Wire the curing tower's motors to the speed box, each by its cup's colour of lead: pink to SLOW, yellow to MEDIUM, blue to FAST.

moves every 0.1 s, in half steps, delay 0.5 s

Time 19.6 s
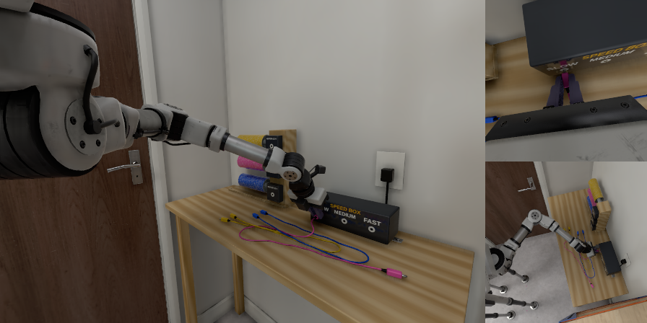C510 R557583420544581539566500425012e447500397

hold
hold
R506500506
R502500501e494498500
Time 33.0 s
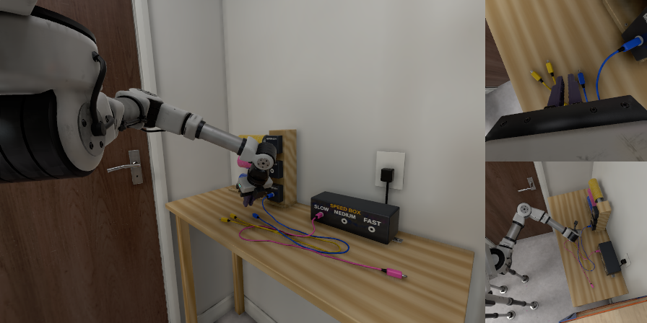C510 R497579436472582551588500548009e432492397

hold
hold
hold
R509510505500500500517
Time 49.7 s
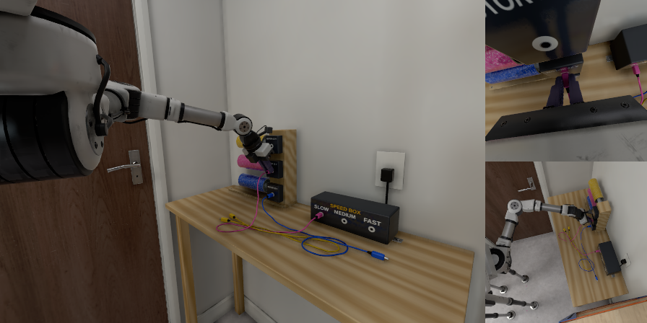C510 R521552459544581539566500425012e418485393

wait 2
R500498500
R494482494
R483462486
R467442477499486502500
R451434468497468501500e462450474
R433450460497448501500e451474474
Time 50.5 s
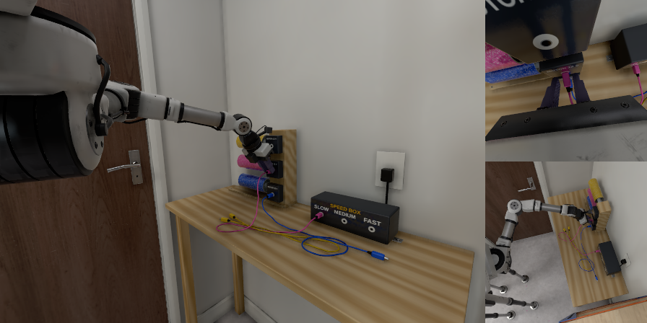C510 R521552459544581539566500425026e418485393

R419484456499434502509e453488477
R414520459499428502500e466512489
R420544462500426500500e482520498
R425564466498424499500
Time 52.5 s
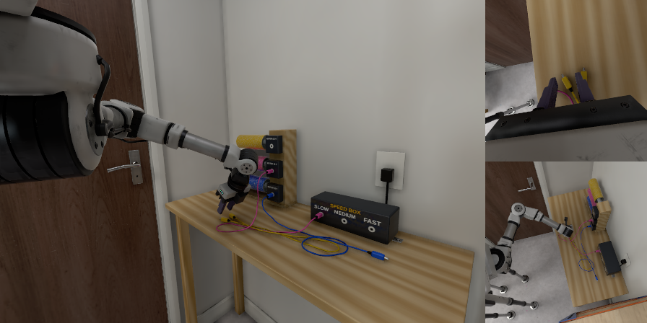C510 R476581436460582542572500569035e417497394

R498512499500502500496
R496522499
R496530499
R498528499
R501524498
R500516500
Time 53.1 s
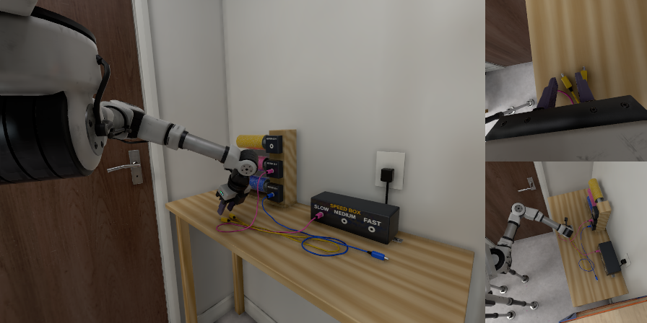C510 R476582435460582542573500569035e417497394

R500508500
hold
hold
R500500500500502500469
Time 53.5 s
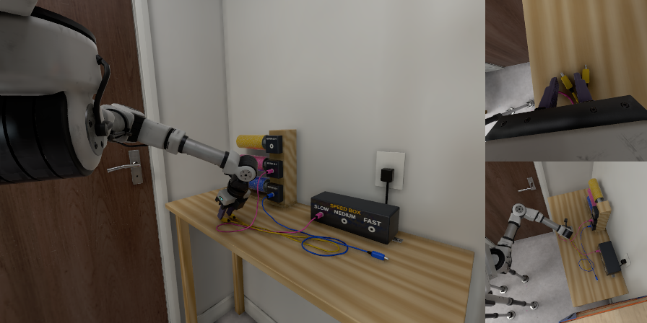C510 R475587435461582542573500568031e418501395

hold
hold
hold
hold
hold
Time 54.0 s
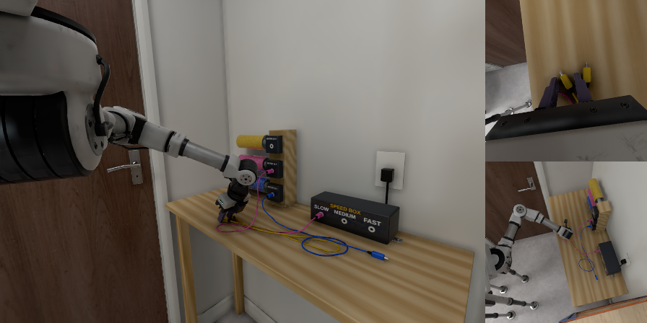C510 R475589435461582542573500568031e418501395

hold
hold
R498488493
R499472483
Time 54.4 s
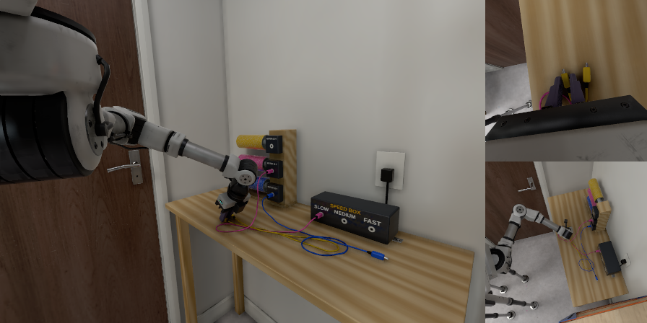C510 R475589435461582543574500567012e418501395

R512458468500506500500
R530454457500514500500
R557460446500530500500
R579466441500546500500
R594478439500558500500
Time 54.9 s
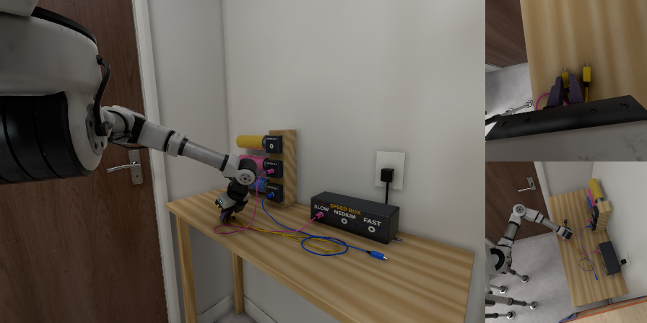C510 R475588434461582542574500567012e417501395

R602484442500562500500
R606494443500564500500
R609498446500564500500
R608500448500564500500
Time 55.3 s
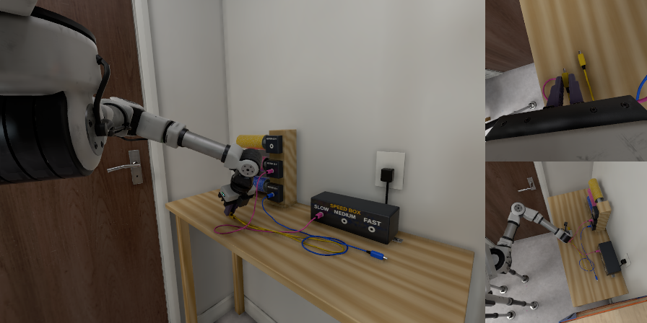C510 R483579425468582548583500556012e418495394

R610502449501564498500e549494505
R612504449501564498500e551496503
R615506452501564498500e549500503
R616508459498564499500e550504501
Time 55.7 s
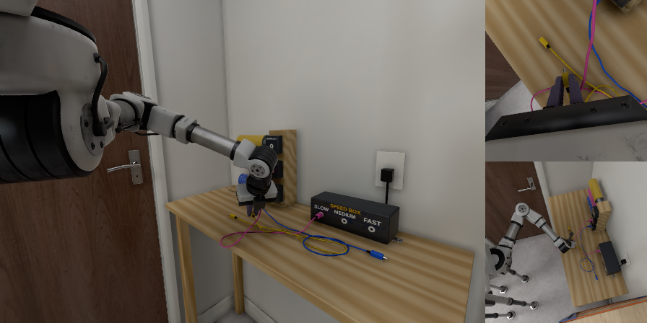C510 R504576414490582557599500516012e426492396

R616510465498562499500e548506500
R612512476501558498500e553508498
R607514485501552498500
R590516501501536498500
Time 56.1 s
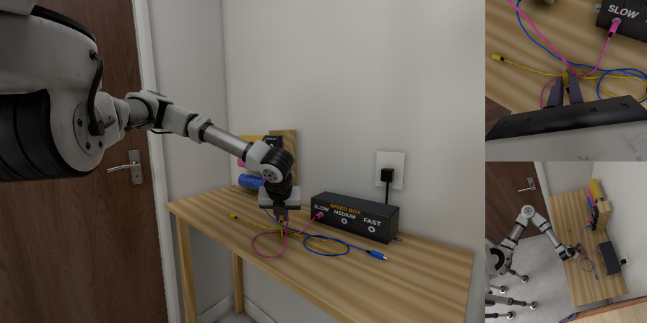C510 R526577403516582555596501472012e437491397

R570516511498520499500
R545514518
R527508515
R512504510
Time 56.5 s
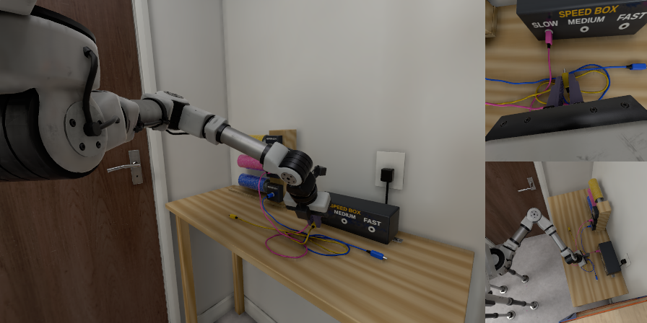C510 R552580397539582542573501432012e451493397

R505502506
hold
R500500500
hold
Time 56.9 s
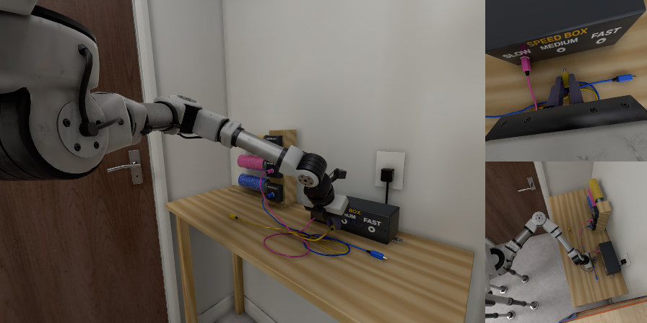C510 R562582399542582538567500425012e457495396

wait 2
R506500506
R511498512500502500500
R516498516
R518498516500502500500
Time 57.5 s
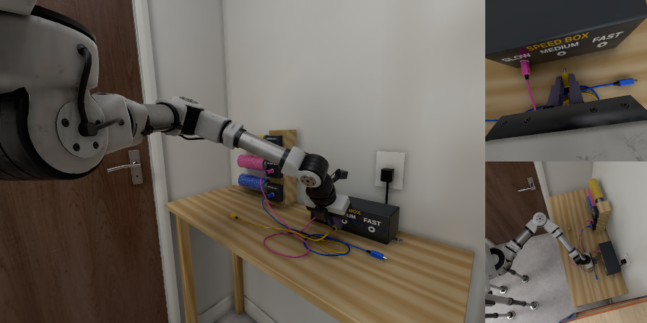C510 R563583400542582538567500426012e458496396

R517500514
R515500511
R512500508
R510500509
R508500509e507496498
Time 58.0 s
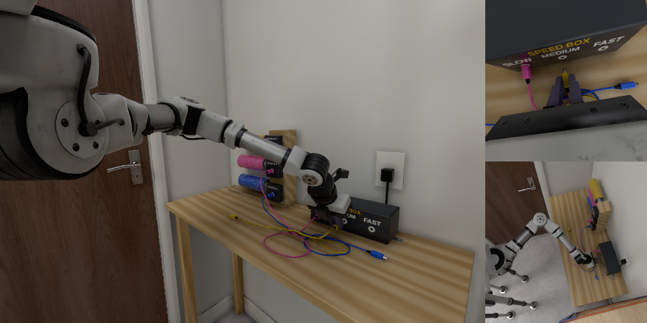C510 R565582402543582538566500425012e459496396

R508500507e507496498
R510500507e507498498
R512500510
R513500510
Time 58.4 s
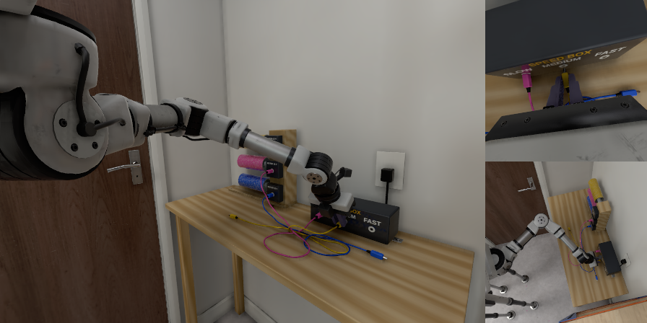C510 R568582404543582538566500425012e461497395

R515500513
R516500516
R518500516
R515500513
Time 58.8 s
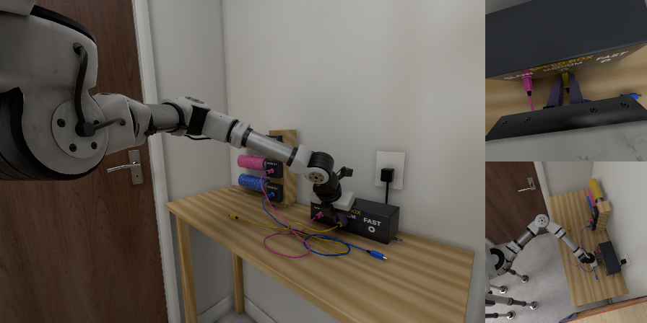C510 R569583405542583537566500425012e462497395

hold
hold
R506500506
R502500501
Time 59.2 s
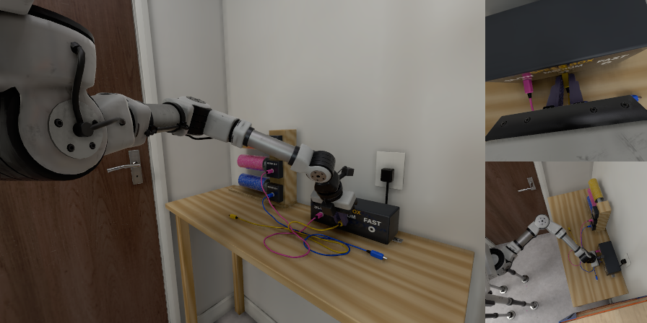C510 R570582406541583537566500425012e464497394

R498500499
R499500497
hold
hold
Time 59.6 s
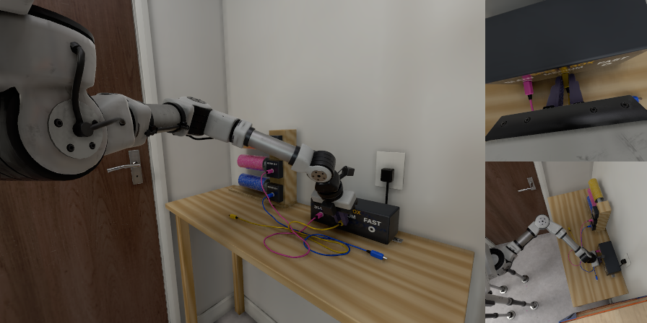C510 R571582406542583537566500425012e464497394

R499500497498500499514
hold
hold
hold
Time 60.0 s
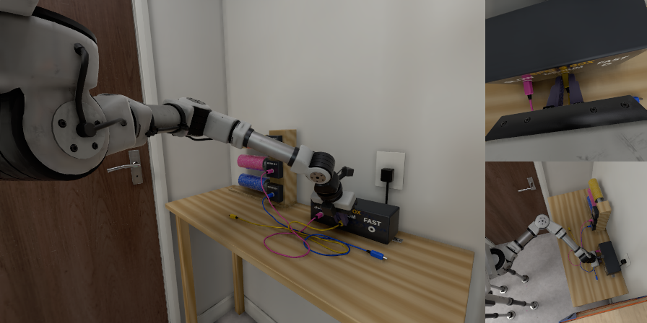C510 R571583406543582538566500425012e463497395

hold
hold
R491492495
R477482487
R453472483502496501500
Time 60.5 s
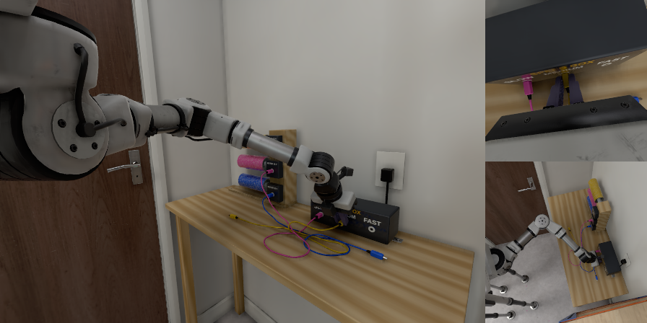C510 R571583406543582537566500425021e463497395

R427466486502488501500e446462506
R405468496500474500500e436460505
R393472508499458502500
R387478519499448502509
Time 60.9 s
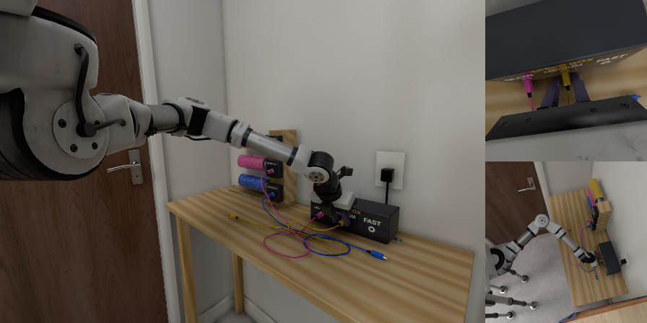C510 R569582405543582537566499425026e462497395

R385484527499442502500
R383488533500440500500e446484498
R384490537500440500500e449486497
R385494540499440502500e451486495
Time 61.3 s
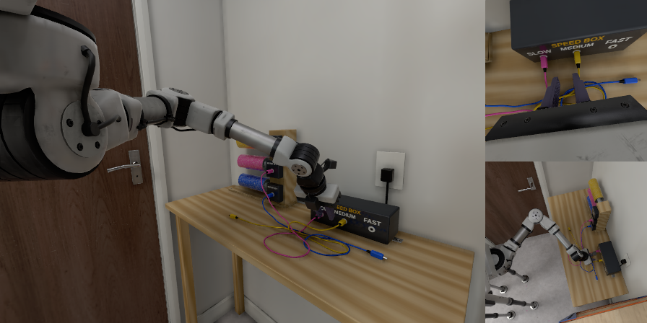C510 R551575404536582544577500437026e449489396

R386496542499440502500
R386498544499440502500
R388498545500440500500
R391502548500440500500
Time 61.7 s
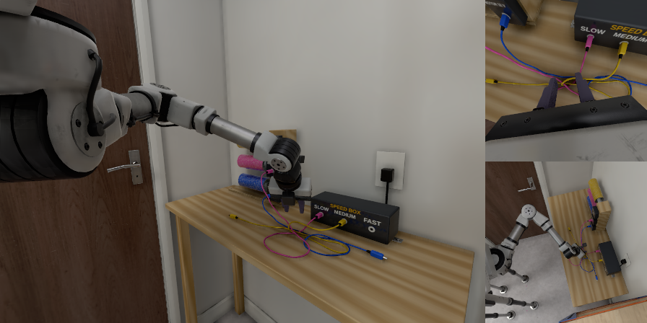C510 R531572409519582554594500467035e440487396

R395506553499440502500
R404514560499442502500
R414524567499444502500
R439534569500452500500
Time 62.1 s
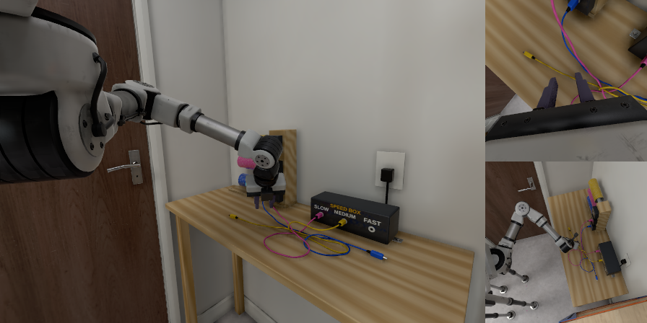C510 R508571417496582557600500508035e430485395

R473542567500466500500
R500540554500482500500
R512530535
R514516517
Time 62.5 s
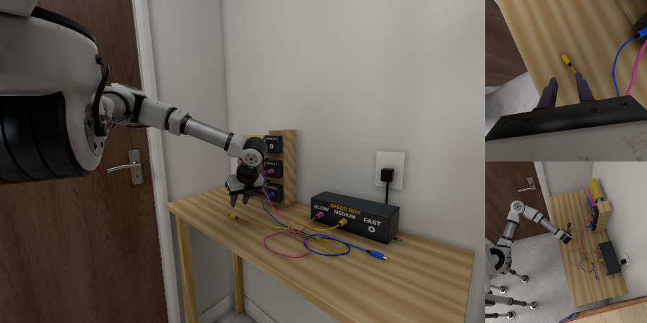C510 R487572428473582551588500547035e421487394

R510506507
R505502504502500501500
hold
R500500500500500500500
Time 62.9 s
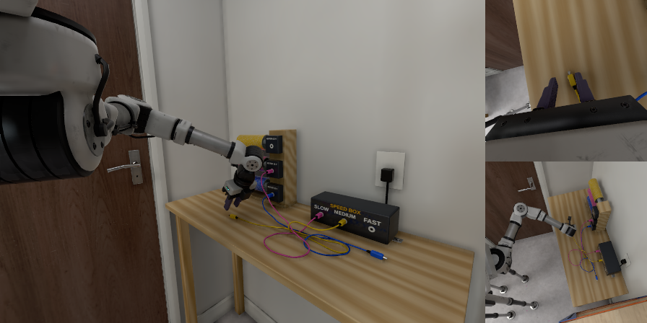C510 R482580440463582543576500565035e422494395

R500500500
hold
hold
hold
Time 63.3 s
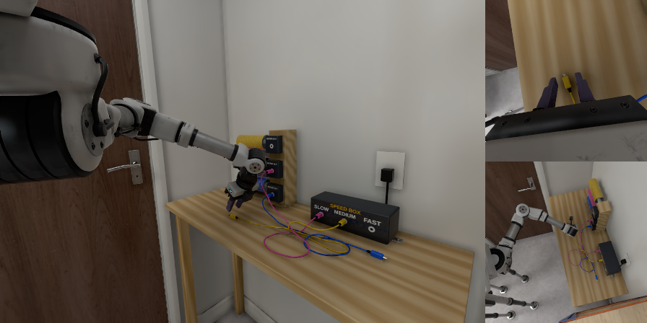C510 R484581442463582544576500565035e425496396

R499512497500502500492
R497524497
R497532497500502500500
R500530500500502500500
R502524501
R500516500
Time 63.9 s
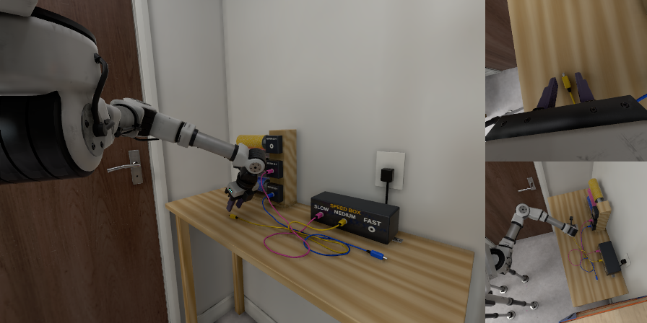C510 R484581442463582544576500565035e425496396

R500508500
hold
R500500500
R498500499500500500473
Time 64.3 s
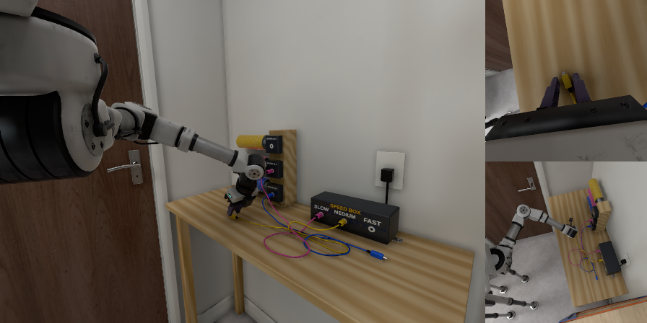C510 R483587441463582544577500564027e425499396

hold
R500500500
hold
hold
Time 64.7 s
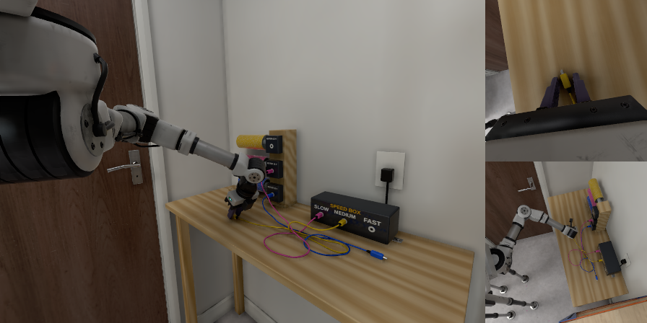C510 R483589442464582544577500563027e426500396

hold
hold
hold
R492490491
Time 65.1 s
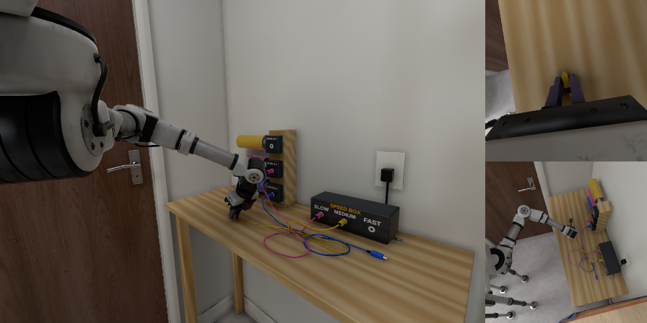C510 R483589441464582544577500563012e426500396

R484478483
R477460472500508500500
R476444469500518500500
R486422472500538500500e441428475
R496408480500554500500e437412466
R511400491500566500500
R527400502500568500500e437442459
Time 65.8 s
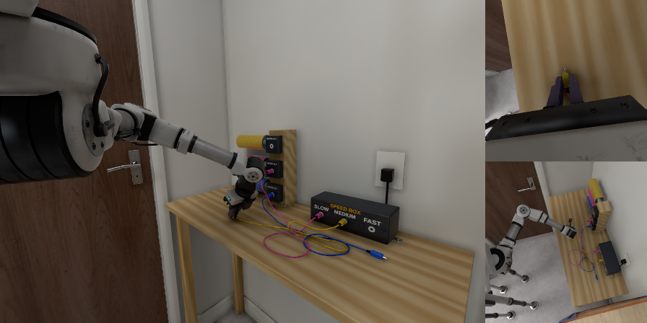C510 R481586439464582545578500563012e422497395

R539402514502570501500e440472464
R547408523502570501500e449484469
R553410531502570501500e457502478
R557412532501570498500e467506484
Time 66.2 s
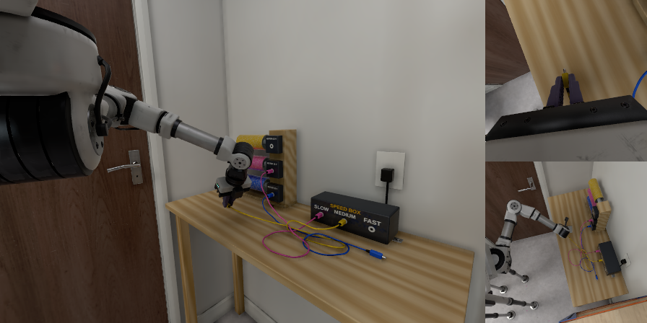C510 R479570434478582553592500538012e409481389

R558416535501570498500e482502490
R561420538500570500500e498502499
R565428541502566501500
R565440541502560501500
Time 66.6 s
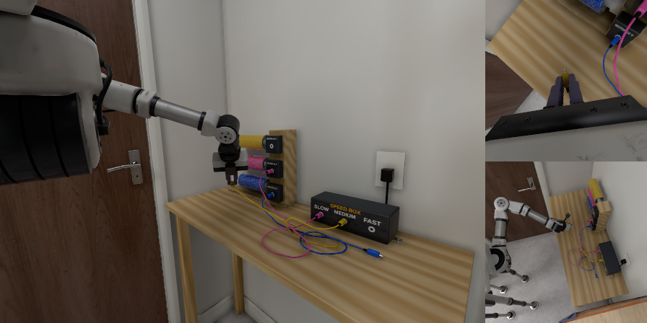C510 R488551437505582557600500491012e399477383

R558458541503544499500
R549474536500526500500
R535488528500510500500
R524496518
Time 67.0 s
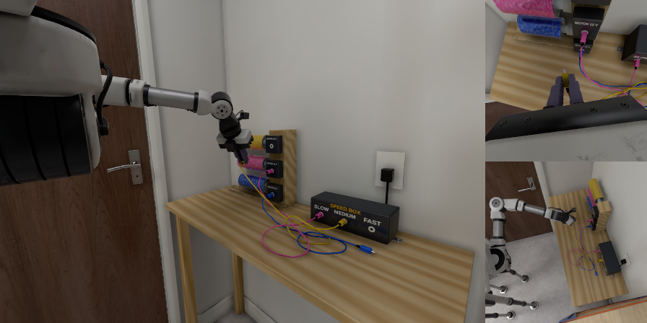C510 R500534444531582548584500446012e398478383

R512500510
R505500506
hold
hold
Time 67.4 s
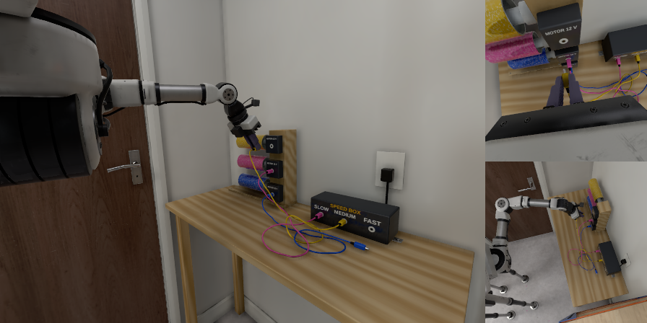C510 R511527452542582538567500426012e406481388

hold
hold
hold
R508500502
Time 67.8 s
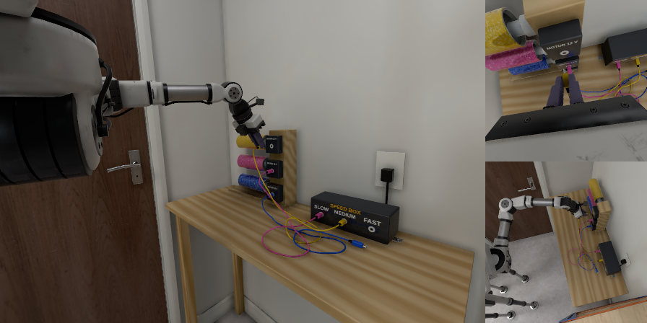C510 R513527454542582538567500426012e408481389

R515500505500502500500
R522500509499502502500
R524500512499502502500
R521500513
R515500511
R512500510
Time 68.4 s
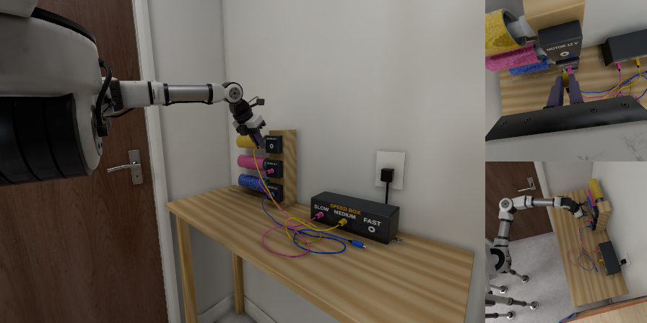C510 R514527455543582538567500426012e408481389

R510500509
R510500509
R510500509
R512500510
